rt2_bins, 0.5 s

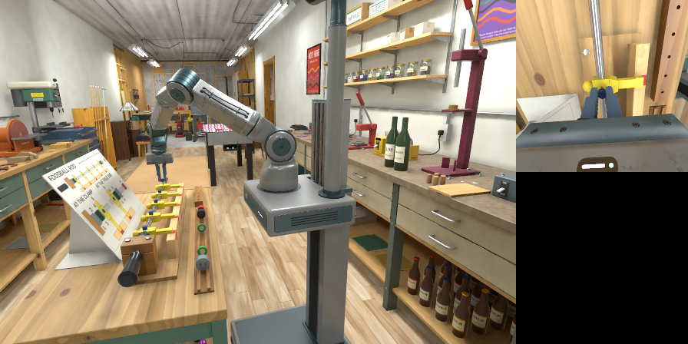R 494 -362 109, -1 0 -100, -100 7 1, 12. Base. Camera 408 988 457, -25 -93 -25, -96 27 -3

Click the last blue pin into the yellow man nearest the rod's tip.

0 128 128 118 128 128 128 255 128 128 128
